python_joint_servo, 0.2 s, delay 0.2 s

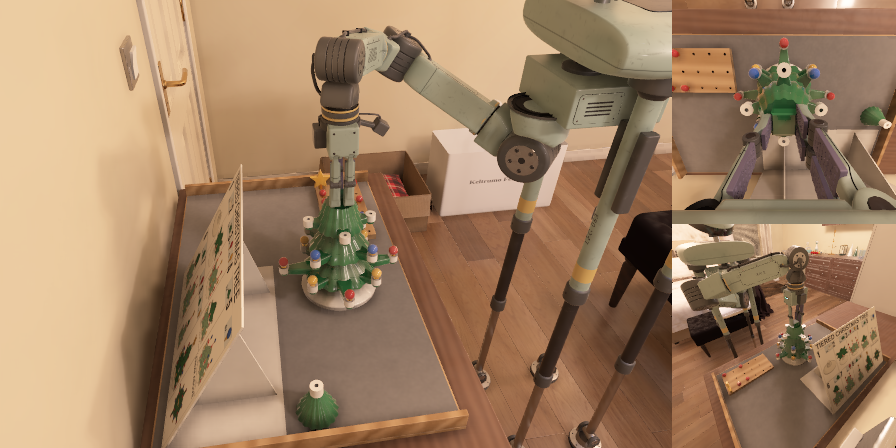R joints 43 114 -71 101 118 -103 66, 659 109 245, -1 0 -100, 0 100 0, 29. Torso joints 600. Base. Camera 798 901 756, -13 -80 -59, -99 16 0
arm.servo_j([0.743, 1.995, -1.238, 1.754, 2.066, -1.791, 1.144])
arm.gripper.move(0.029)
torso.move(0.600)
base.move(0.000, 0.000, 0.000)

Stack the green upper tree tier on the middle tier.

arm.servo_j([0.748, 1.994, -1.234, 1.761, 2.062, -1.785, 1.146])
arm.gripper.move(0.042)
